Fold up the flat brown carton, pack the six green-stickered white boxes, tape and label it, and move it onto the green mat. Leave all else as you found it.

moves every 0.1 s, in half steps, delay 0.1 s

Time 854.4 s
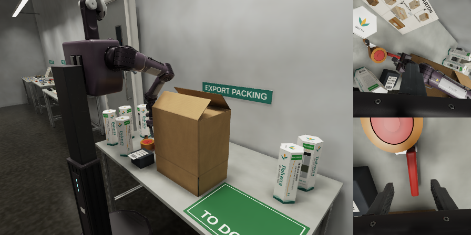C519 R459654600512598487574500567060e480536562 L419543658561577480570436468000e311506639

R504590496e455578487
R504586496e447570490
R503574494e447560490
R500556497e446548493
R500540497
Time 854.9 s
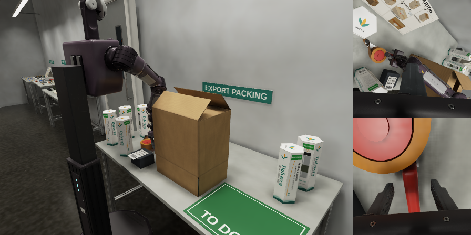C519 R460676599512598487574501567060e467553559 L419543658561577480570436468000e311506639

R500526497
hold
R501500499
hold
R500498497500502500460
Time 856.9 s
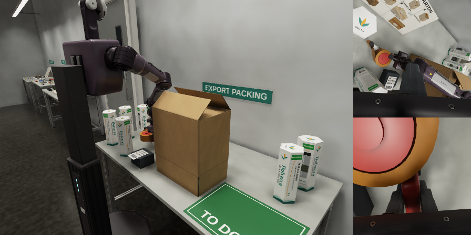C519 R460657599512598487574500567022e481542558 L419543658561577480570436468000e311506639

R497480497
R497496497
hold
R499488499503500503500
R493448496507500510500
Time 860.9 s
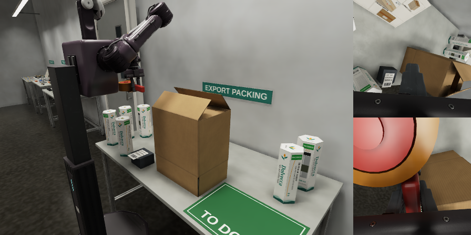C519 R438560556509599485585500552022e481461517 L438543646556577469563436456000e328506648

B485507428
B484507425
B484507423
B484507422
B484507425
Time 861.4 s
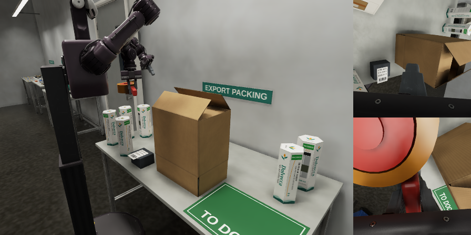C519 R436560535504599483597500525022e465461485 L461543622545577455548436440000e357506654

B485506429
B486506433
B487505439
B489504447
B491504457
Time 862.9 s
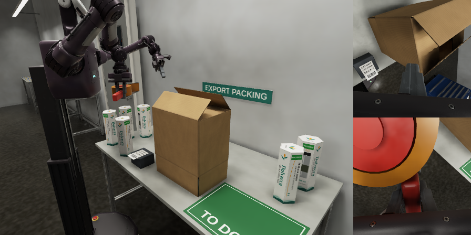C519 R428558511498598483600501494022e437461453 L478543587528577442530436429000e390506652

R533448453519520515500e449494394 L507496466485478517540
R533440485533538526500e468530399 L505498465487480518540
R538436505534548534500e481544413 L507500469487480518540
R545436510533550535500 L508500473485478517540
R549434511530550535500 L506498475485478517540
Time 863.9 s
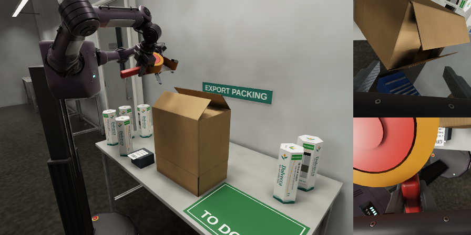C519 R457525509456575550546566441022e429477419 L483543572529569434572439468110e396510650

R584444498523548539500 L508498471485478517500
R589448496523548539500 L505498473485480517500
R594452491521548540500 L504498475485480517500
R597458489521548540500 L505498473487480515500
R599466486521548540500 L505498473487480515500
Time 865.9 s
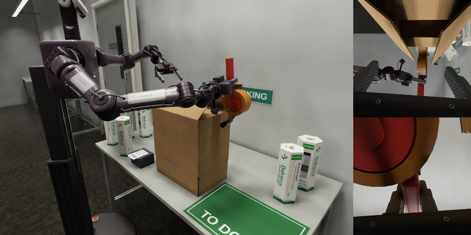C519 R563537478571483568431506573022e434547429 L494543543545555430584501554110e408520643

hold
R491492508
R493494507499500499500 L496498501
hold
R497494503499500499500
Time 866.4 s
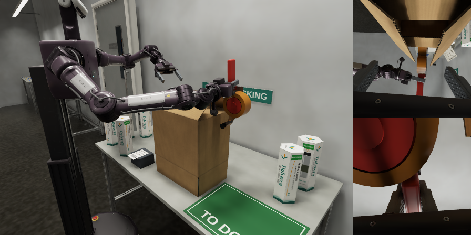C519 R563536478571483568432506573022e434547430 L493543543545555430584501554110e408520643

hold
R494494503499500499500 L497500503
L497500506
hold
R494496503499500499500
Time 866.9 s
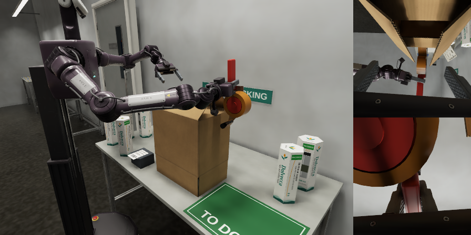C519 R563536478571483568432507573022e434547430 L494543544545555430584501554110e408520643

hold
R496496501
L497516500
L497548500
L497572500499500499500
R494496503499500501500 L496578501
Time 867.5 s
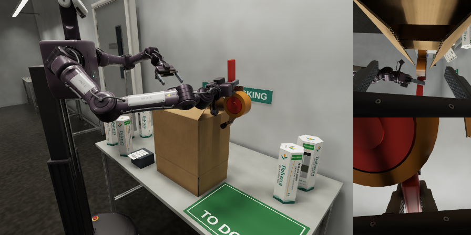C519 R563536478571483568432507573022e434547430 L494550544545555430584501554110e407524643

L494574503496508496480
R494496500 L494572503490520493500
L494568503486528491500
L493564504486528494500e510522488
R494500508 L494550505489524497500
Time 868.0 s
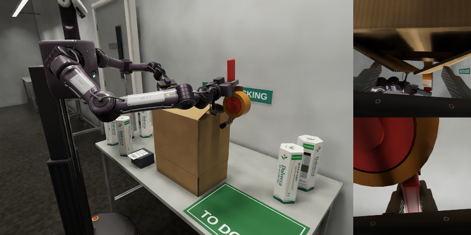C519 R563536478572484568432507573022e434547429 L494569544536546419591499540090e405531642

R485506517 L496538504493516498500
R475508523499502499500e487512495 L493528501497508500500
R471506527
R465502533499500499500
R459498541497498497500
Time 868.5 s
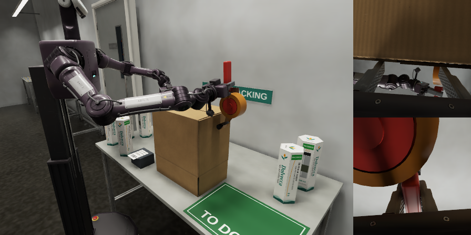C519 R558538483572484568433507574022e429551428 L493574544529540413595499531090e406533641

R465496539496498496500
R477492528495500494500
R477484528493500493500
R469468537486498488500
R459458547481498482500
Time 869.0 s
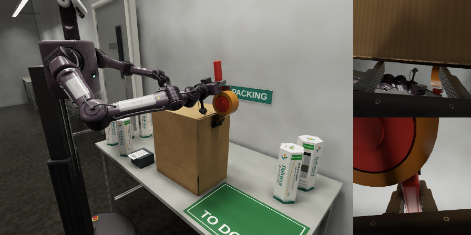C519 R550536491571485569434519573022e425553425 L494574544529540413595499531090e406533641

R455456551478498480500
R453462552477498478500
R453470550477498478500
R455484548478498480500
R458496548484498483500
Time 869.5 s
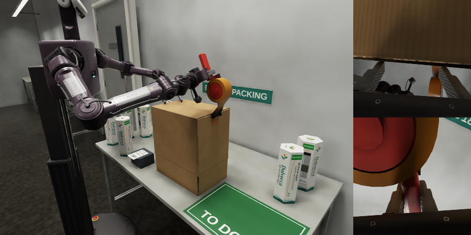C519 R539527504568487572441549564022e423551421 L493574544529540413595499531090e406533641

R462508544488500487500
R466514537490500493500
R465514536493500496500
R465512539496500498500
R458508545497498500500
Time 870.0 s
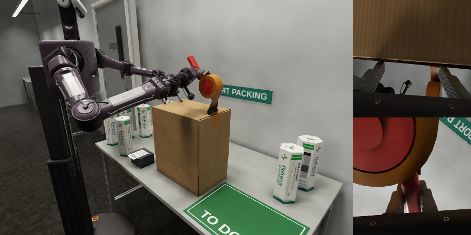C519 R529529515566487574447562558022e421553421 L493574544529540413595500531090e406533641

R450508555499498501500
R444508561500500500500 L500502503504502502460
R443508562500500500500 L505482509504504502460
R443508562499500501500 L519466520503506500460
R443506562499500501500 L539462535501508499500
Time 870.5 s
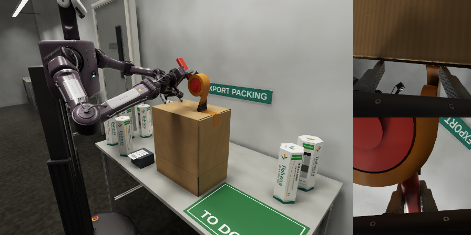C519 R515530530566488574449566556022e419558425 L494572546526541413596500529090e408531640

R440506562e501520524 L547478547500510500500
R442506561501498501500 L551494551500512500460
R442508561500498500500 L545510545500510500460
R443508559500500500500 L532524531500508500467
R455506545500500503500 L516524517
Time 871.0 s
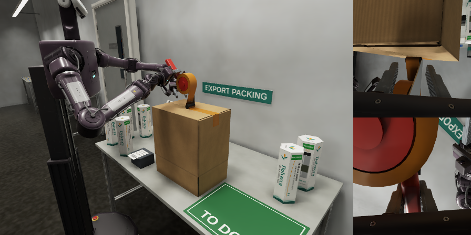C519 R499531547565488575451569553022e418564432 L507570558518541411598500520031e419526634

R475504520 L505510506
R491502503
hold
hold
hold
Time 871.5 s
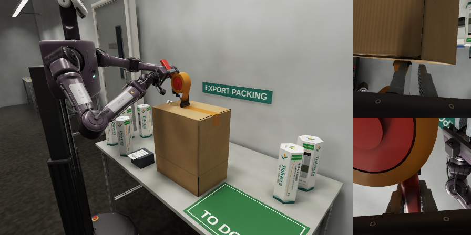C519 R495532552565488575451569553022e418566434 L509573560517542411598500519020e420526633

hold
L499500496
hold
hold
hold
R475506523501500501500 L497510497
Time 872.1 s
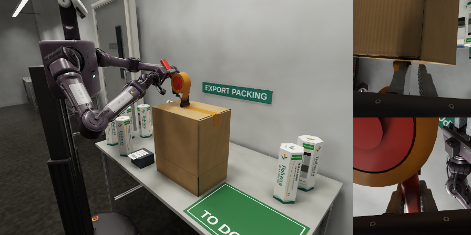C519 R495532552565489575451569553022e418566434 L509573559517542411598500519020e420526632

R452508551500500500500 L497520497
R442508563499500501500 L496514498
R443506562499500501500
R444506561 L496514501
R446506559500500500500
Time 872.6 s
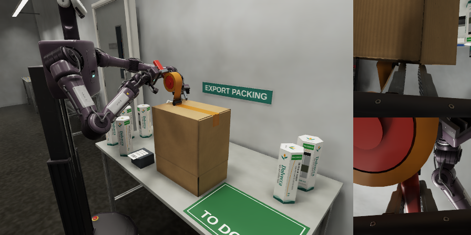C519 R480533567565489575453572551022e417572447 L509574559517540410598499519020e420527632

R446508559 L497514497504500502500
R446506559500500500500
R447502555 L496514498
R452498548501498501500e496510554
R462504539499498501500e499506540
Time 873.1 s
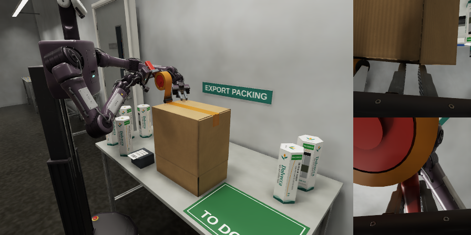C519 R466535583565490576454574549022e414577462 L509574559517540410598499518020e420527632

R472506526496500496500e498502527
R487516510495500494500
R499520496495500494500
R510516485495500494500
R515510481496500496500
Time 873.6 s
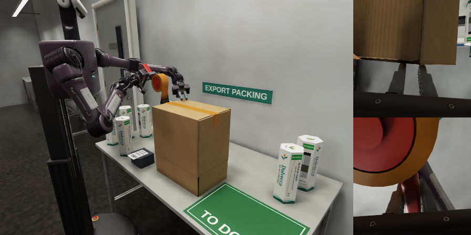C519 R464539586564491576456577547022e413578463 L509574559517540410598499519020e420527632

R513506482
R506508489499500496500
R503522492
R504538493
R504546493
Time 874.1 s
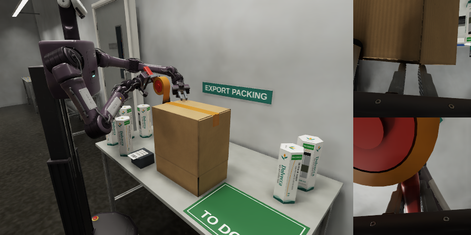C519 R465545584564490576456577547022e412578459 L509574560517540410598499519020e420527632

R505540490497500497500
R510512485503500503500
R518482478507500507500
R521468475508500509500
R519468477508502509500
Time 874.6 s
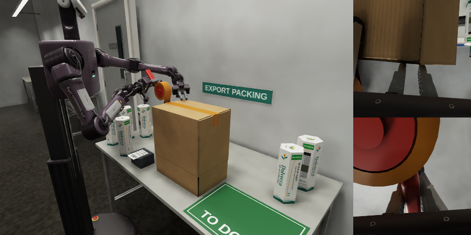C519 R468546581565489575450569553022e410578457 L509574559517540410598499518020e420527632

R518470478510502507500
R513472482510500507500
R496478501507500504500
R478480518506500503500
R478488518
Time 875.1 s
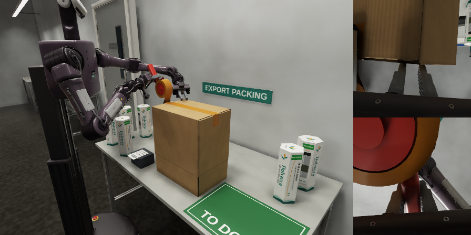C519 R469541580566487574446559559022e409579459 L509574559517540410598499518020e420527632

hold
hold
hold
hold
hold
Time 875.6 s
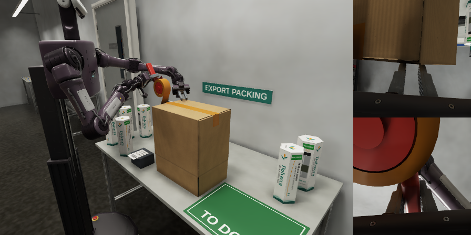C519 R468540581566487574445559559022e409579460 L509574559517540410598499518020e420527632

hold
R501498499
hold
hold
hold
R494460500500500500500 L497494500
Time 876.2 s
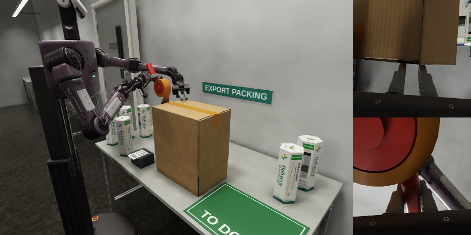C519 R468540581566487574445559559022e409579460 L509574559517540410598499518020e420527632

R493422504501500501500e525492532 L500470503
R496404501e534488539 L501440513
R497402494e536484535 L499426528
R502400487e539480532 L495424541
R509408480e539478527 L492432544
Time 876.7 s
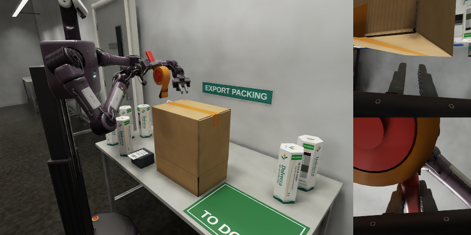C519 R469516581566488574444558560022e417576470 L510560566517542411598500519020e419519635

R506444483e525486515 L494460528
R502480490e510494505
Re503498500
hold
hold
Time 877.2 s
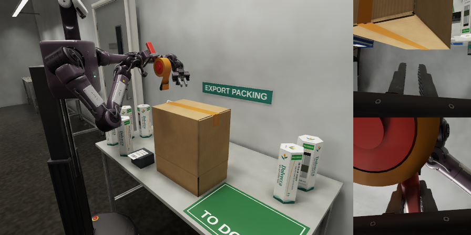C519 R470509579566487574444558560022e419574471 L510555570517542411598500519020e418517636

hold
R493496498 L493498498
R492498500
hold
L496498496
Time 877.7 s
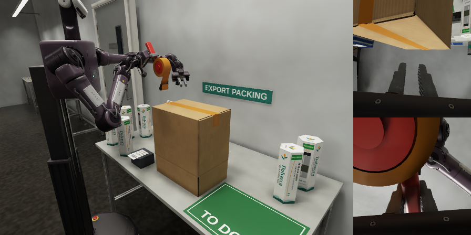C519 R470510579566487574445558560022e419574472 L509555570517542411598500519020e418517637

R497496497
hold
B501498501
B503493506
B506485514
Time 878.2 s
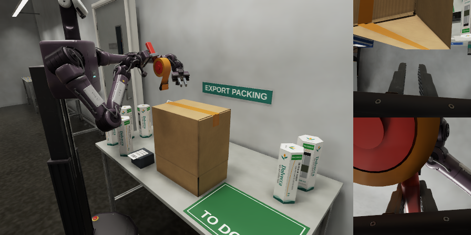C519 R470509579566488574444558559022e420574471 L509555570518542411598500519020e418517636

B510476523
B515467530
B518460536
B521454541
B524449546
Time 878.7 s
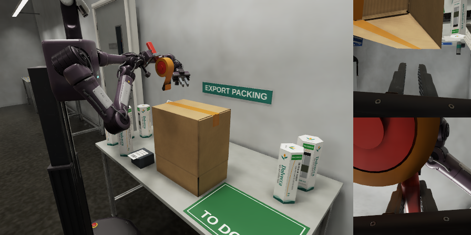C519 R473509574557487582437558552022e437574461 L514555570528542414595500531020e415517624

B526444551
B527442554
B529440556
B529439557
B529439556
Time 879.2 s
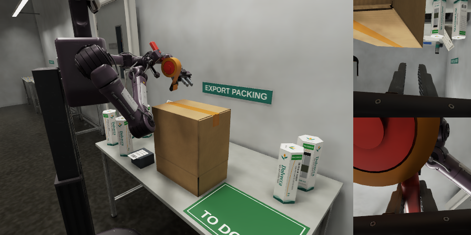C519 R480509568538487592428558538022e468574450 L520555572546542422587500550020e412517605

B528441554
B527444552
B524447549
B522452544
B519459538
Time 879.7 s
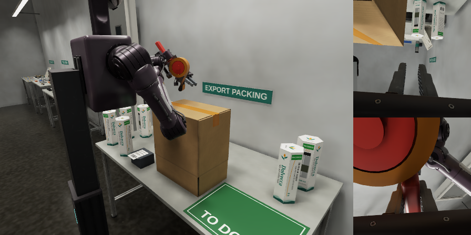C519 R489509563520487597422558523022e499574445 L527555575560542432575500566020e414517586

B516466532
B512473525
B508481517
R493498498 B504490509
hold
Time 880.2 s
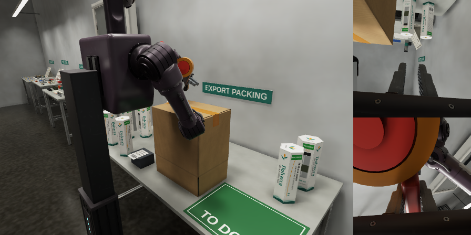C519 R493509561512487599420558517022e513574445 L530555577565542437569500572020e416517578

hold
hold
hold
hold
hold
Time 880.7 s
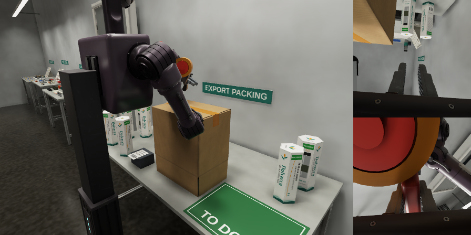C519 R491510562512488599420558517022e513574445 L529555577565542437569500572020e416517578

hold
hold
hold
hold
R535488470504496502500
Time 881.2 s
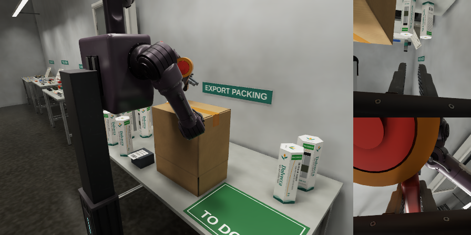C519 R491510562512487599420558517022e513574445 L529555577565542437569500572020e416517578

R572484443508492503500
R594500433501492504500
R599514436491494505500
R599518439484494507500
R597518439479494506500e568458436 L496498498
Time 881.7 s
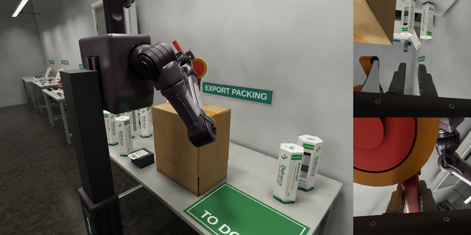C519 R516511546506491599415552510022e524573424 L530555576565542437569500572020e416517578

R595516435476496506500e573446437
R597516428474496508500e567440434
R596518421471498508500e559436434
R592520414469498508500e549438432
R586528411467500509500e536440436
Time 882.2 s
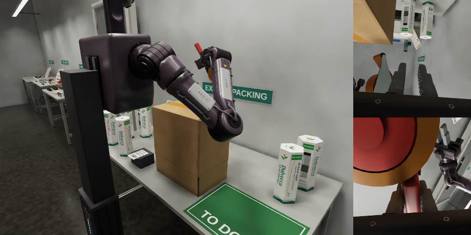C519 R542517527502517599411545494022e540557405 L529555577565542437569500572020e416517578

R579538409466502510500e523442437
R572550410464504512500
R563562410461506512500e508440429
R554576411461508512500e500426418
R548586414463508510500e492424422
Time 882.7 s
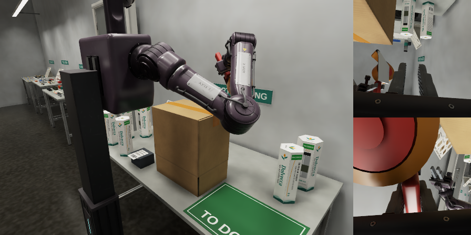C519 R561534503502550587405529485022e542541384 L530555577565542437569500572020e416517578

R539594419464510509500e488444443
R531602424464512509500e489446456
R522608433467512509500e490454466
R516610435467514509500e492476480
R510612441470514509500e496494493
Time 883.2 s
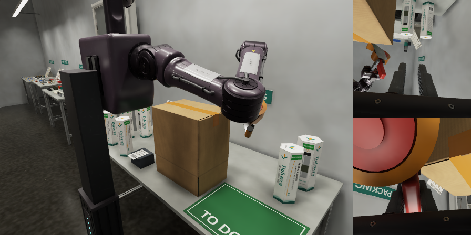C519 R570563484503574567402515489022e538529371 L530555576565542437569500572020e416517578

R507614446471514508500e499502499
R504618449473514506500
R501616452474514505500
R497616456476514506500
R496616460477514505500
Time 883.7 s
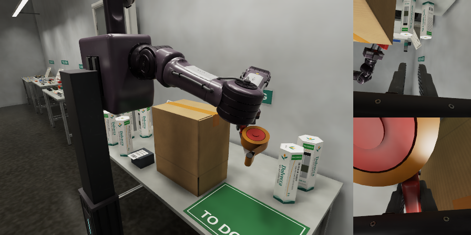C519 R572596471504588547400505499022e536533371 L530555576565542437569500572020e416517578

R495616466477514505500
R495616469477514505500
R495616472479514504500
R492616474480514502500
R491616476480514502500
